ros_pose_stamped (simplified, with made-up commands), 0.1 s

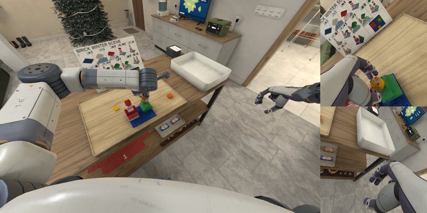R 468 -431 989, 0 0 -100, 99 17 0, 38, tips 15 20 125, 24 73 126, 6 74 125, -10 40 66, -21 39 60. L 537 135 918, 0 0 -100, -77 -64 0, 36, tips 14 -21 124, 24 -73 126, 6 -72 124, -10 -41 59, -22 -40 53. Base. Head 5 51. Camera 126 7 1364, 62 6 -78, 9 -100 0
right_pose: {position: {x: 0.4679, y: -0.4311, z: 0.9891}, orientation: {x: 0.644, y: 0.765, z: -0.001, w: 0.001}}
right_gripper: {position: 0.0383}
right_thumb: {thumb_x: 0.0151, thumb_y: 0.0200, thumb_z: 0.1248}
right_index: {index_x: 0.0236, index_y: 0.0730, index_z: 0.1256}
right_middle: {middle_x: 0.0061, middle_y: 0.0736, middle_z: 0.1248}
right_ring: {ring_x: -0.0097, ring_y: 0.0401, ring_z: 0.0661}
right_little: {little_x: -0.0214, little_y: 0.0387, little_z: 0.0599}
left_pose: {position: {x: 0.5371, y: 0.1351, z: 0.9182}, orientation: {x: -0.905, y: 0.426, z: 0.001, w: 0.001}}
left_gripper: {position: 0.0362}
left_thumb: {thumb_x: 0.0144, thumb_y: -0.0212, thumb_z: 0.1240}
left_index: {index_x: 0.0238, index_y: -0.0728, index_z: 0.1256}
left_middle: {middle_x: 0.0056, middle_y: -0.0720, middle_z: 0.1245}
left_ring: {ring_x: -0.0099, ring_y: -0.0413, ring_z: 0.0587}
left_little: {little_x: -0.0216, little_y: -0.0404, little_z: 0.0529}
base: {forward: 0.0000, left: 0.0000, turn_left: 0.000}
head: {pan: 0.088, tilt: 0.896}

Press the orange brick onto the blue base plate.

right_pose: {position: {x: 0.4680, y: -0.4311, z: 0.9892}, orientation: {x: 0.644, y: 0.765, z: -0.001, w: 0.001}}
right_gripper: {position: 0.0386}
right_thumb: {thumb_x: 0.0153, thumb_y: 0.0200, thumb_z: 0.1248}
right_index: {index_x: 0.0236, index_y: 0.0729, index_z: 0.1256}
right_middle: {middle_x: 0.0061, middle_y: 0.0735, middle_z: 0.1248}
right_little: {little_x: -0.0212, little_y: 0.0386, little_z: 0.0599}
left_pose: {position: {x: 0.5371, y: 0.1351, z: 0.9412}, orientation: {x: -0.904, y: 0.427, z: 0.000, w: 0.001}}
left_gripper: {position: 0.0372}
left_thumb: {thumb_x: 0.0146, thumb_y: -0.0218, thumb_z: 0.1238}
left_index: {index_x: 0.0238, index_y: -0.0733, index_z: 0.1257}
left_middle: {middle_x: 0.0066, middle_y: -0.0732, middle_z: 0.1255}
left_ring: {ring_x: -0.0099, ring_y: -0.0402, ring_z: 0.0635}
left_little: {little_x: -0.0216, little_y: -0.0393, little_z: 0.0559}
